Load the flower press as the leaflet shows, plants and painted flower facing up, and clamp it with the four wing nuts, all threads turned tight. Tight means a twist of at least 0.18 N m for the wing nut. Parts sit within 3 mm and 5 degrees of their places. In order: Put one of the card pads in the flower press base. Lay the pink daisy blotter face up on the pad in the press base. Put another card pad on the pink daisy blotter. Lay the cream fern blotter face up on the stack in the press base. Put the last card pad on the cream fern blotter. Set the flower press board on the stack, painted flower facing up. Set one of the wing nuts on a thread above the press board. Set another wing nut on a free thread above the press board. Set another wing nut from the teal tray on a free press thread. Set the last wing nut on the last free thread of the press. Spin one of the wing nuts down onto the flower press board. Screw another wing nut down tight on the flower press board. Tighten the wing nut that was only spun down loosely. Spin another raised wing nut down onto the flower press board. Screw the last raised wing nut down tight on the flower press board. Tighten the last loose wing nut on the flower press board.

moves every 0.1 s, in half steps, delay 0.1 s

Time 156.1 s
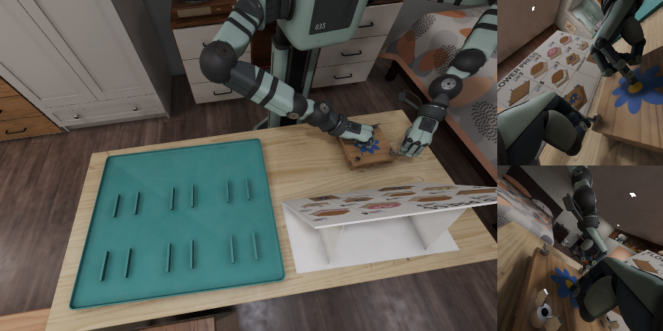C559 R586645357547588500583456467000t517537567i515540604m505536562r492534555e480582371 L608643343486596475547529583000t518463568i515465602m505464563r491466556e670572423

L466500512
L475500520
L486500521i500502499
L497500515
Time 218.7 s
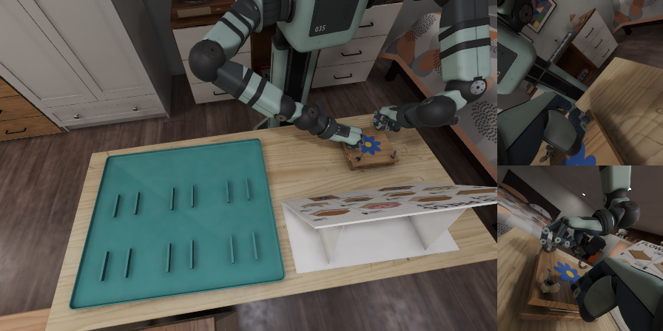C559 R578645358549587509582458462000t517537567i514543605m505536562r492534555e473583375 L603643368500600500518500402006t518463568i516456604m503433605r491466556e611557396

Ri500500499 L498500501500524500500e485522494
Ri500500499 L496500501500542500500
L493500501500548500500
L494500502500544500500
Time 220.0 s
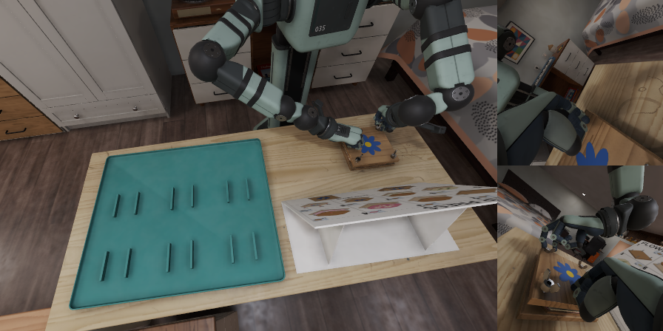C559 R578645358549587509582458462000t517537567i514543605m505536562r492534555e473583375 L602643368500600500481500402006t518463568i516456605m504432606r491466556e601562395

hold
Lm499499498
Lm500498499
L502500503500488500500m501498499
L507500502500466500500m502499501e538488500
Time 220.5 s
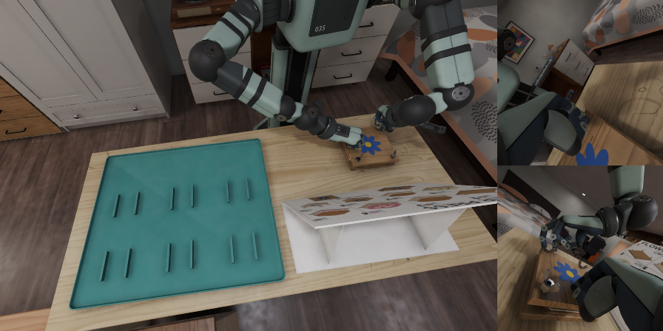C559 R578645358549587509582458462000t517537567i514543605m505536562r492534555e473583375 L602643368500600500482500402006t518463568i516457604m503432604r491466556e601562395

Ri500500499 L510500503500452500500m501500501
L508498504500450500500m500501501
L507494502500456500500
L505486503500462500500
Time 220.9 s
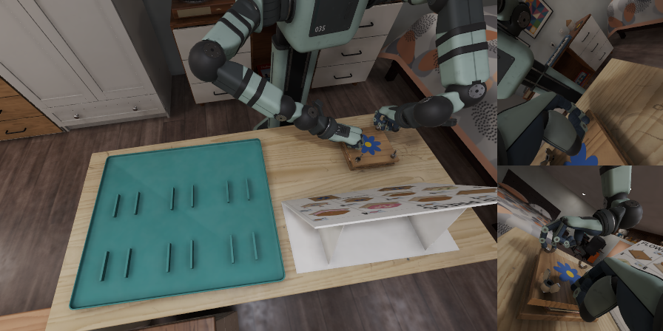C559 R578645358549587509582458462000t517537567i514543605m505536562r492534555e473583375 L603642368500600500517500401006t518463568i516456604m504431605r491466556e610559396

L505480503500466500500
L507478505500470500500
L505484503498468501500
L501492504498464501500
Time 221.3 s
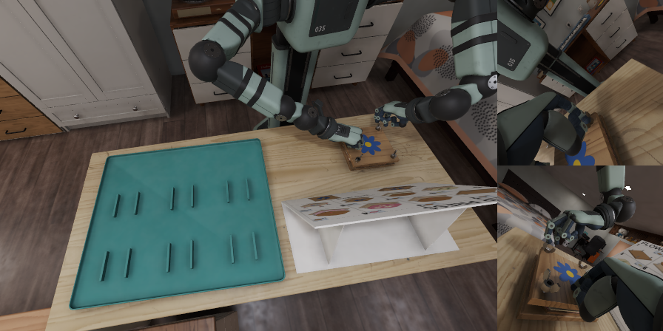C559 R578645358549587509582458462000t517537567i514543605m505536562r492534555e473583375 L604638368500600500541500409006t518463568i516456604m504432605r491466556e616554397

L499498506500452500500
L498500507500436500500
Ri499500499 L498500507501426502500
L499500508501422502500
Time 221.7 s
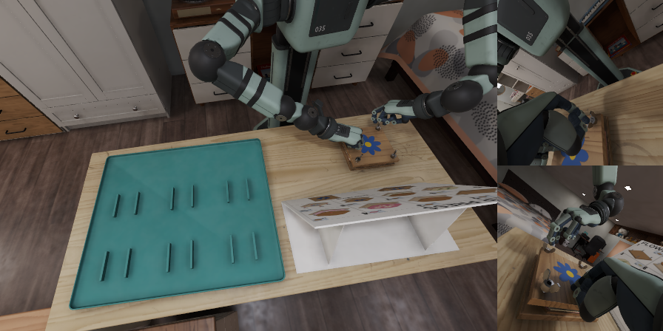C559 R578645358549587509582458462000t517537567i514543605m505536562r492534555e473583375 L604638369500600500575500434006t518463568i516456604m504432605r491466556e621549400

L499500508500420500500
L496498508500418500500
L496498508500418500500
L498500507500420500500
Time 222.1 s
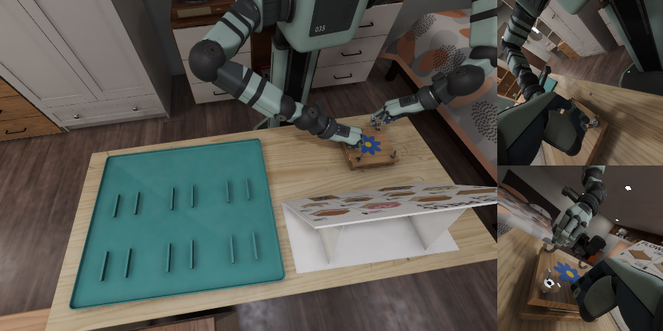C559 R578645358549587509582458462000t517537567i514543605m505536562r492534555e473583375 L603638371500600500600500491006t518463568i516456604m504432605r491466556e625540406

L498500507500420500500
L498500507499418498500
Ri499501499 L497500505499418498500
L495498507500418500500
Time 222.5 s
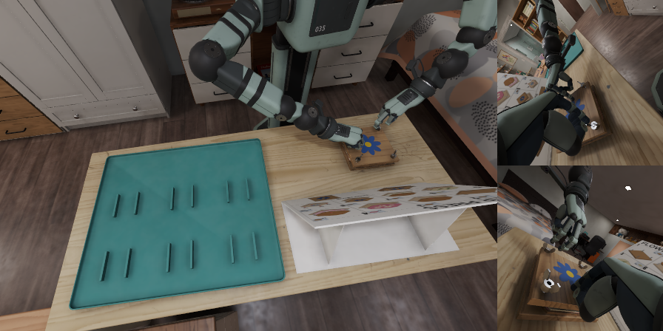C559 R578645358549587509582458462000t517537567i514543605m505536562r492534555e473583375 L603638372500600500586500552006t518463568i516456604m503432605r491466556e625531413

L495498507500420500500
L498500507499418498500
L498500507499418498500e419482513
L498500507500422500500e427486514
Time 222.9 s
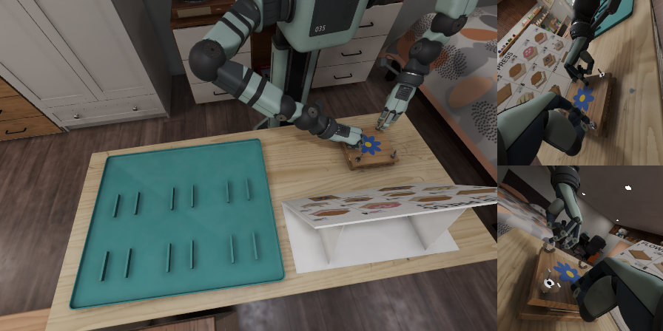C559 R578645358549587509582458462000t517537567i514543605m505536562r492534555e473583375 L602638374500600500539500592006t518463568i516456604m503432605r491466556e615525417

L498500507500422500500e440492511
L498500507500422500500e448500505
L498500504500432500500e463508498
L500500503500448500500e481512492
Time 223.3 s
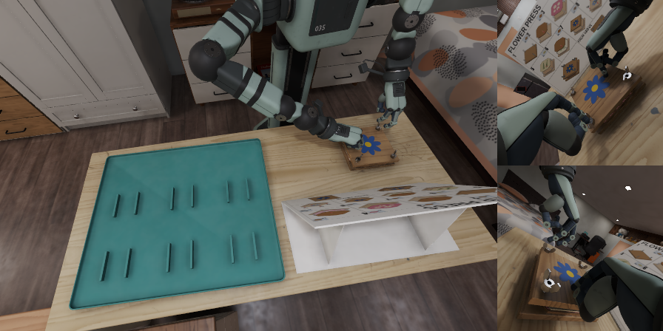C559 R578645358549587509582458462000t517537567i514543605m505536562r492534555e473582375 L601638375500600500483500598006t518463568i516456604m503432605r491466556e601523420

Ri500500499 L501500502500466500500e494510492
Ri500500499 L501500502499484498500
Ri500500499
L501498502500500500500
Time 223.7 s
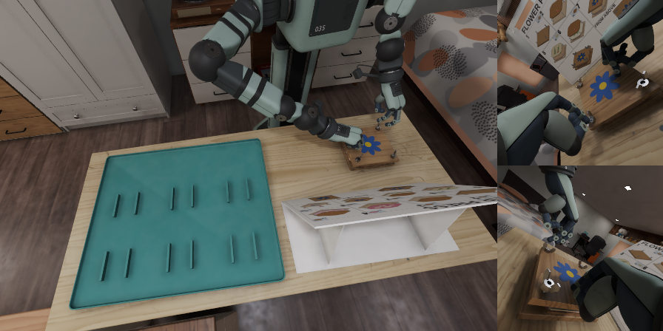C559 R578645358549587509582458462000t517537567i514543605m505536562r492534555e473583375 L601638376500600500462500593006t518463568i516456604m503432605r491466556e598525419

Ri500500499
hold
hold
L500508500500510500500e530508484
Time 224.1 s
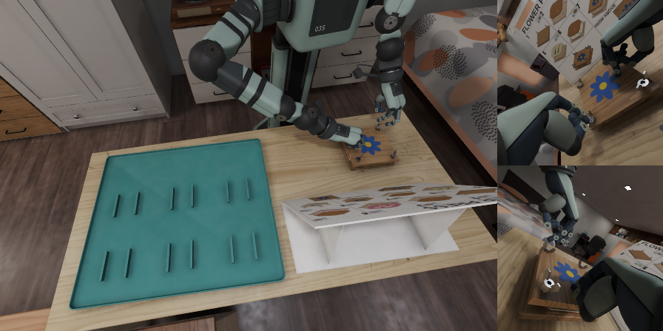C559 R578645358549587509582458462000t517537567i514543605m505536562r492534555e473583375 L601638376500600500462500593006t518463568i516456604m503432605r491466556e598525419

L498516501500518500500e552516472
L501522502500512500500e541520471
Ri500500499 L501522502500510500500e527522476
Ri500500499 L504514502500532500500e553510489
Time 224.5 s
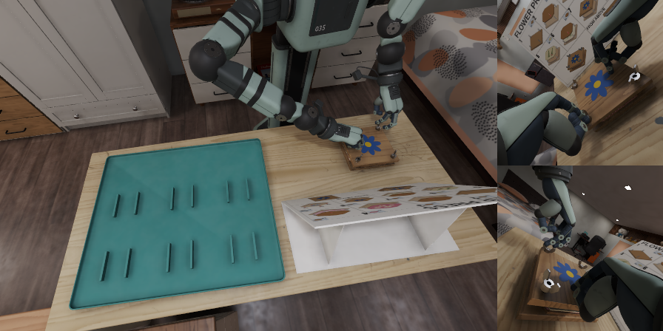C559 R578645358549587509582458462000t517537567i514542605m505536562r492534555e473583375 L600641376500600500471500596006t518463568i516456604m503432605r491466556e605527415

Ri500500499 L508506504501558502500e573496506
Ri500500499 L512500503500568503500e588494515
Ri500500499 L511498501498568501500
Ri500500499 L510498500500572500500
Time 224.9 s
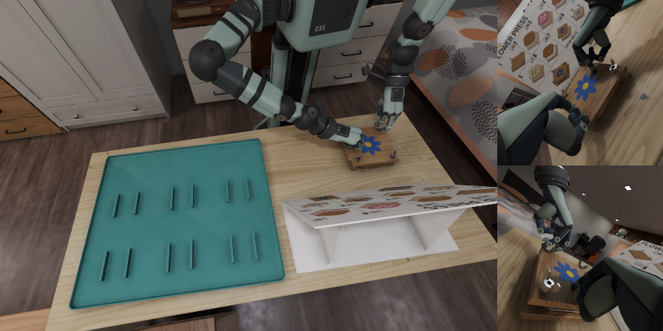C559 R578645358549587509582458462000t517537567i514543605m505536562r492534555e473583375 L602643376500600500513500599006t518463568i516456604m503432605r491466556e619528415

L513498497500576500500
L512498496500578503500m500501500
L511498494500580503500m501501500
L509498495498562501500m501501501
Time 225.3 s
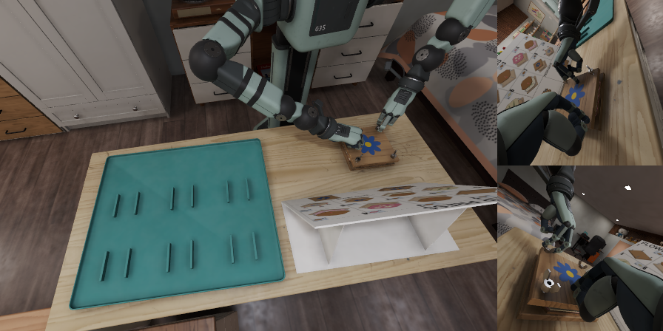C559 R578645358549587508582458462000t517537567i514543605m505536562r492534555e473583375 L604643375500600500564500577006t518463568i516456605m503432605r491466556e641533418

L505498496500530500500
hold
Lm501500500
Ri499501499 Lm501500499
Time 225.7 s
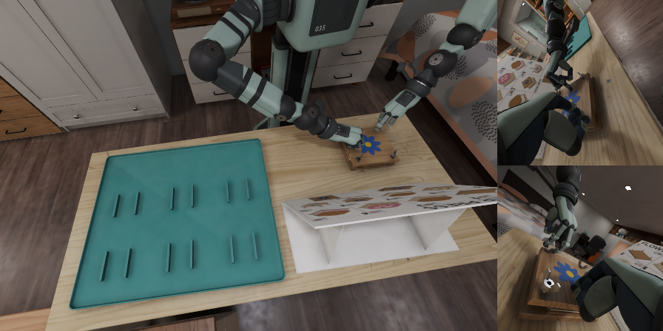C559 R578645358549587509582458462000t517537567i514543605m505536562r492534555e473583375 L605643375500600500579500561006t518463568i516456605m504433606r491466556e645535419

Ri499501499 L503500498500514500500m501500498
Ri499501499 L505500496500540500500m500500497
L507498492500558500500
L505498491500564500500m499500499
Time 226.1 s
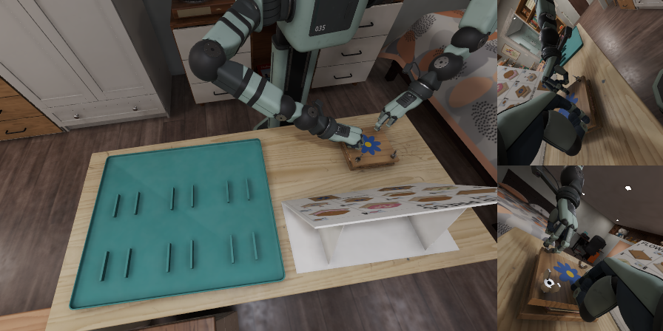C559 R578645358549587509582458462000t517537567i514543605m505536562r492534555e473583375 L606643374500600500589500545006t518463568i516456605m504432604r491466556e645536418

L504498492498564501500m499500501
L503498490498564501500m499501503
L501498492500550500500m500503503
L499500496500524500500m501504502
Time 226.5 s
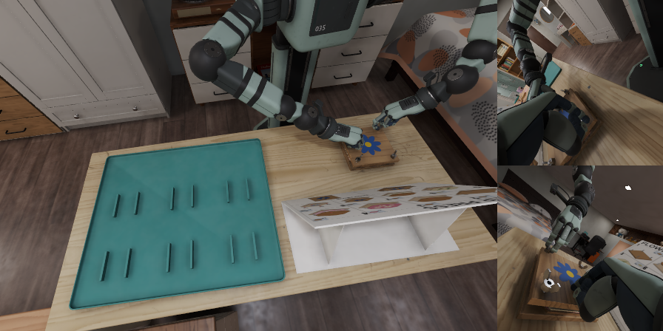C559 R578645358549587509582458462000t517537567i514543605m505536562r492534555e473583375 L606643372500600500600500499006t518463568i516456605m502432605r491466556e642540412

Lm502502502
Lm503500500
Lm503497499
L500498500m502494497
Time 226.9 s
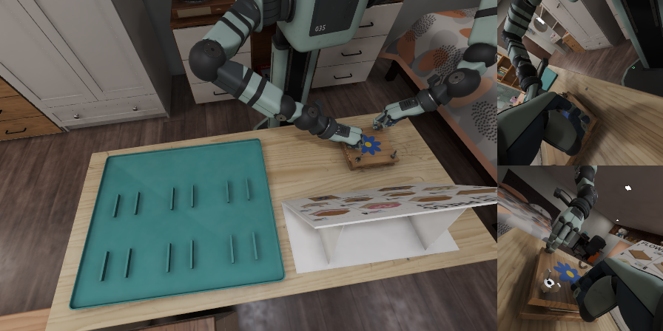C559 R578645358549587509582458462000t517537567i514543605m505536562r492534555e473583375 L606643372500600500600500493005t518463568i516456605m504434607r491466556e640541411

Lm501494497
L500498500500510500500m499494497
L499500496500540500500m497496498
L497500490500568500500m496499500
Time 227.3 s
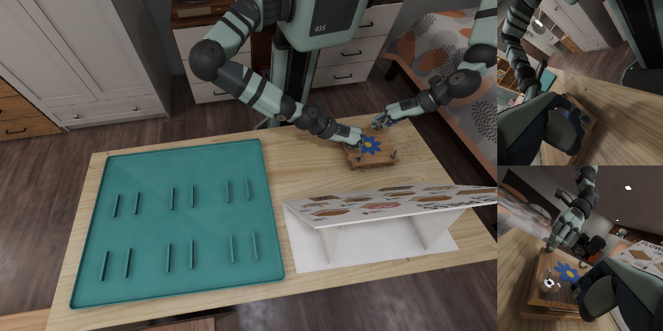C559 R578645358549587508582458462000t517537567i514543605m505536562r492534555e473583375 L606643372500600500599500486008t518463568i516456605m504429603r491466556e640541410

L496498488500578500500m497503503
L496498488500570500500m499507503
L497500492500540500500m502506503
Lm504507502
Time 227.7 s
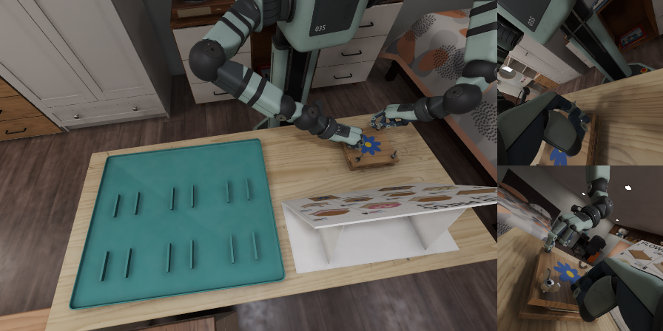C559 R578645358549587508582458462000t517537567i514543605m505536562r492534555e473582375 L606643370500600501579500439006t518463568i516455605m501432606r491466556e631547403

Lm503501500
Ri500501499 Lm503499498
Ri500501499 Lm502493497
Ri500501499
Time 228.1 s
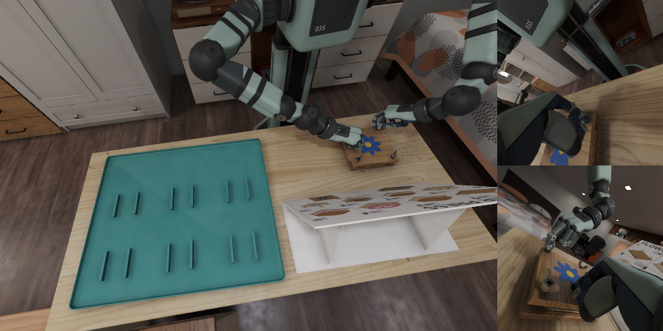C559 R578645358549587508582458462000t517537567i514543605m505536562r492534555e473583375 L606643369500600500578500437005t518463568i516456605m504435605r491466556e630548402

Ri500501499 L498498501500504500500m500493498
Ri499501499 L496498498498530501500m498494499
L493500495498558501500m497497501
L492500493500570500500m497501503
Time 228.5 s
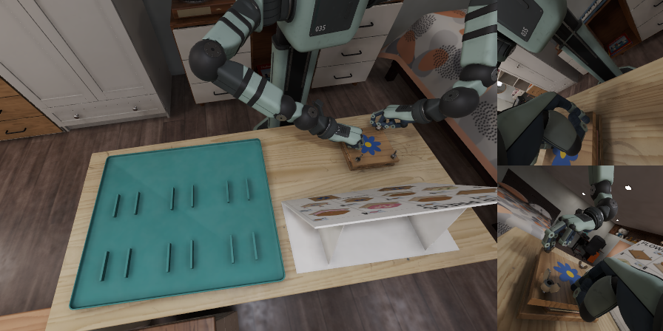C559 R578645358549587508582458462000t517537567i514543605m505536562r492534555e473582375 L605643369500600500567500426008t518463568i516456605m503428603r491466556e627549401

L491500495500568500500m499507503
L492500496500542500500m500507503
L496500498500514500500m502508501
Ri500501499
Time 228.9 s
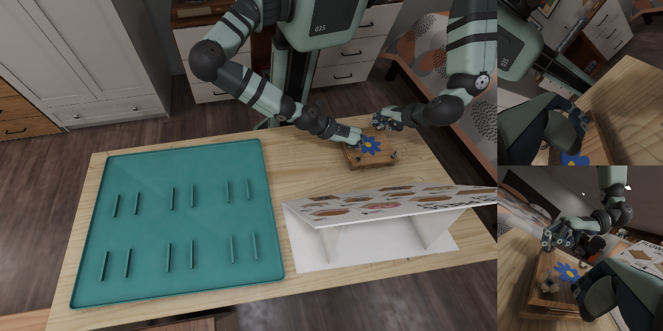C559 R578645358549587509582458462000t517537567i514543605m505536562r492534555e473582375 L604643368500600500534500406006t518463568i516456605m502433607r491466556e617553398

Ri500501499 Lm502503500
Ri500501499 L497498500500504500500
L496500498500522500500
L493500498500540500500
